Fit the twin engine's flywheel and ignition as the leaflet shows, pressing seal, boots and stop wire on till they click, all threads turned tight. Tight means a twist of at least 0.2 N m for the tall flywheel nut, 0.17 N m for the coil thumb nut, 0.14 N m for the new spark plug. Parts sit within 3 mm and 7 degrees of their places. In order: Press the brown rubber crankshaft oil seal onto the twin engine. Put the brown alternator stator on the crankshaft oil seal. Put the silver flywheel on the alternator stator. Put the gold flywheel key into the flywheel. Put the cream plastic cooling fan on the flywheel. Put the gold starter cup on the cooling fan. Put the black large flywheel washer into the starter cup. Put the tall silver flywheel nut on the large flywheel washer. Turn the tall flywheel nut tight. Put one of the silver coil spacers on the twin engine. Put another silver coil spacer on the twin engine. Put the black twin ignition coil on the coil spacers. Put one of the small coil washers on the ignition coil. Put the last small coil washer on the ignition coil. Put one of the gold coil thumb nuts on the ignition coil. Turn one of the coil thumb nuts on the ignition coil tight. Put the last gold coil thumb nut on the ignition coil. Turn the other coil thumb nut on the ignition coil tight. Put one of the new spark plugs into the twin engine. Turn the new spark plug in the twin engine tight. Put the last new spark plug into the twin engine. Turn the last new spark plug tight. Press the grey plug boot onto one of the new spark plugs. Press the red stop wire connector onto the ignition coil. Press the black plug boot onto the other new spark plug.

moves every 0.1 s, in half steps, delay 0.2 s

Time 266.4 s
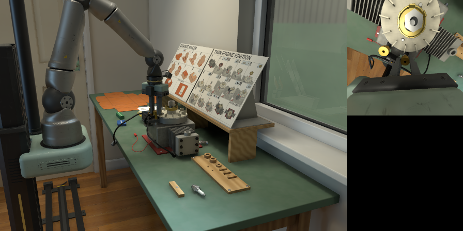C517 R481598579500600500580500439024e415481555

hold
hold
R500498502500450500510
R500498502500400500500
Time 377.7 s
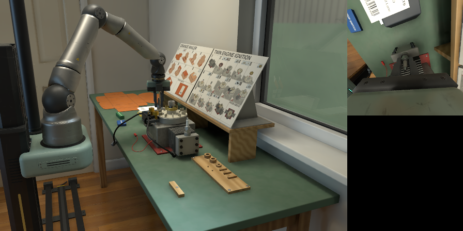C517 R481606635500600500600500504019e419498591

R498500500500596500500
R500500500500560500500
hold
hold
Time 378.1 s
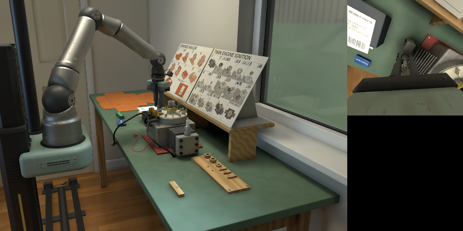C517 R481606635500600500577500436019e414500596

R500500500500500500500
R500500500500492500514
R500500500500452500500
R500500500500410500500
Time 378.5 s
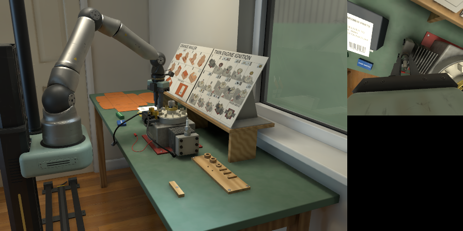C517 R481606635500600500575500434019e413500597

R500500500500392500500
R500500500500390500500
R500500500500390500500
R500500500500388500500
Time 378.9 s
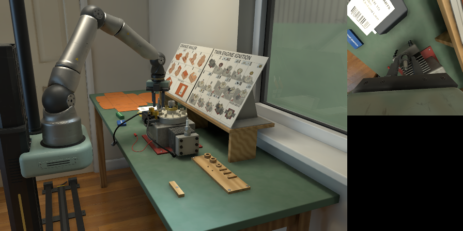C517 R481606635500600500600500495033e417498593

R500500500500388500500
R500500500500390502500
R500500500500390502500
R500500500500388500500
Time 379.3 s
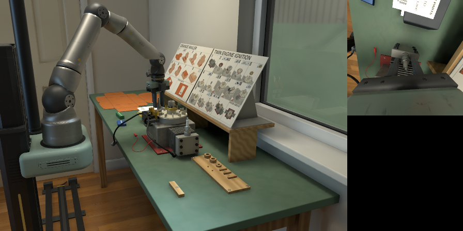C517 R481606635500600500570500572033e422496587

R500500500500388500500
R500500500500390500500
R500500500500390500500
R500500500500388500500
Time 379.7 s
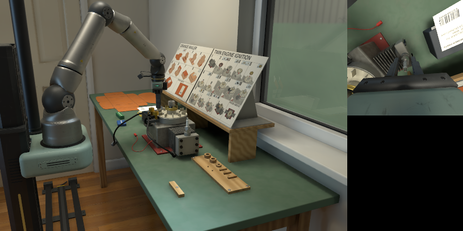C517 R481606635500600500492500600033e428495582

R502500500500388500500
R500500500500388500500
R500500500500388500500e518500486
R500500500500390500500
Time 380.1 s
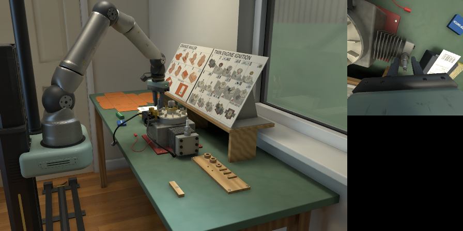C517 R481606635500600500420500560033e433495578

R500500500500390500500
R500500498500390500500
R500500500500388500500
R500500500500388500500
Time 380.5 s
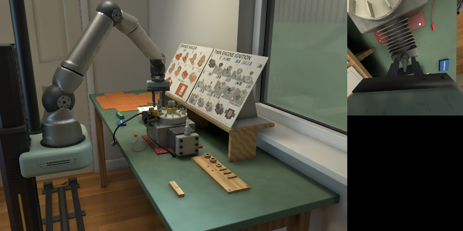C517 R481606635500600500402500479033e438495574

R500500500500388500500
R500500500500388500500
R500500500500390500500
R500500500500390500500
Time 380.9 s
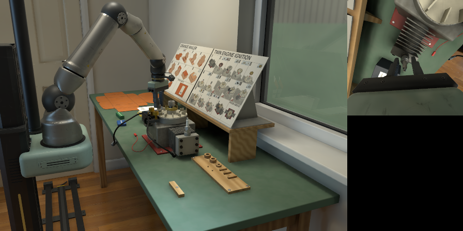C517 R481606635500600500452500412033e443497569

R500500500500388500500
R500502500500388500500
R500500500500390500500
R500500498500398500500
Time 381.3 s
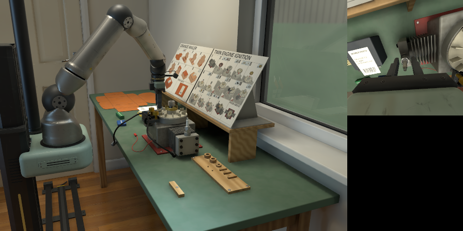C517 R481606635500600500534500406033e449499565

R502500500500436500500
R500502500500478500500
hold
hold
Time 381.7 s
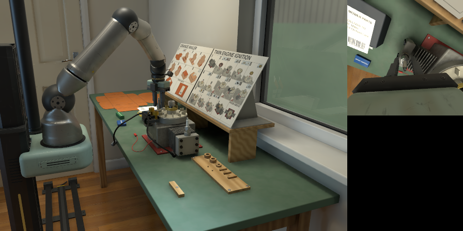C517 R481606635500600500581500442033e455502561

R500500500500544500467
R500500500500588500500
R498498502500604500500
R500498500500606500500
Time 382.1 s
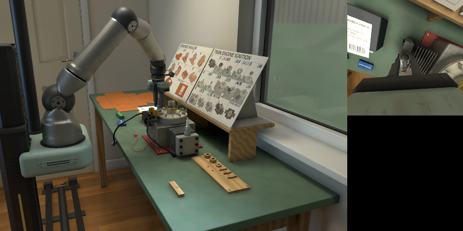C517 R481606635500600500566500425020e454502561

R500498500500604500500
R500498500500604500500
R500498500500604500500
R500498500500604500500
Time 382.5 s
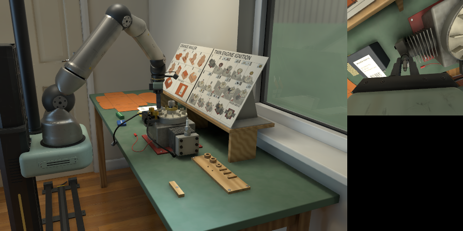C517 R481606635500600500492500400019e448499566

R500498498500604500500
R500498498500606500500
R500498498498606500500
R500498498498604500500
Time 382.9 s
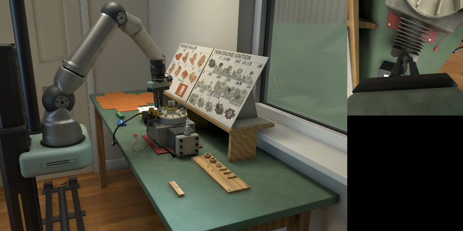C517 R481606635500600501423500436019e443497570

R500498498500604500500
R498498498500604500500
R498498498498604500500
R498498498498604500500
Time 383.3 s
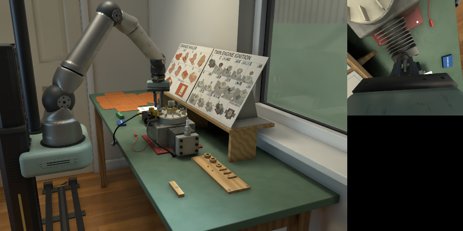C517 R481606635500600501401500511019e438496574

R498500498500604500500
R498500498500604502500
R498500498500604502500
R498500498500604500500
